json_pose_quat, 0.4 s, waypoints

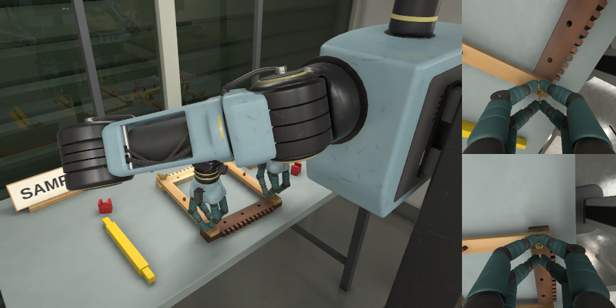R 352 -70 55, 0 0 -100, -99 16 -1, 0, tips 18 -7 131, 19 6 131, -19 6 130, -19 -5 130. L 366 149 55, 0 0 -100, -93 -36 0, 0, tips 19 6 130, 19 -7 130, -19 -4 130, -19 6 131. Base. Camera -173 542 641, 65 -57 -50, -65 -76 1
{"right": {"position": [0.352, -0.070, 0.055], "rotation": [0.001, -0.649, 0.761, -0.002], "gripper": 0.000, "thumb": [0.018, -0.007, 0.131], "index": [0.019, 0.006, 0.131], "middle": [-0.019, 0.006, 0.130], "ring": [-0.019, -0.005, 0.130]}, "left": {"position": [0.366, 0.149, 0.055], "rotation": [0.000, -0.826, 0.564, -0.001], "gripper": 0.000, "thumb": [0.019, 0.006, 0.130], "index": [0.019, -0.007, 0.130], "middle": [-0.019, -0.004, 0.130], "ring": [-0.019, 0.006, 0.131]}, "base": [0.000, 0.000, 0.000]}

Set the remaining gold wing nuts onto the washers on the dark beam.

{"right": {"position": [0.355, -0.071, 0.055], "rotation": [0.000, -0.463, 0.886, -0.002], "gripper": 0.002, "thumb": [0.018, -0.011, 0.131], "index": [0.019, 0.009, 0.131], "middle": [-0.019, 0.009, 0.130], "ring": [-0.019, -0.008, 0.130]}, "left": {"position": [0.368, 0.150, 0.054], "rotation": [0.000, -0.679, 0.735, -0.002], "gripper": 0.002, "thumb": [0.019, 0.010, 0.130], "index": [0.019, -0.011, 0.130], "middle": [-0.019, -0.007, 0.130], "ring": [-0.019, 0.009, 0.131]}}
